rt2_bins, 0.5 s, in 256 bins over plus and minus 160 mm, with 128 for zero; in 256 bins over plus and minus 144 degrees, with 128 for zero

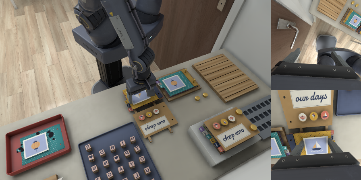R 396 -250 36, 0 0 -100, -34 -94 0, 83. L 273 269 355, 0 0 -100, 0 -100 0, 110. Base. Camera 677 -570 668, -41 42 -81, 71 70 1

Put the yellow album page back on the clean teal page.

0 141 157 159 128 128 128 86 127 128 128 128 128 128 0 128 128 128
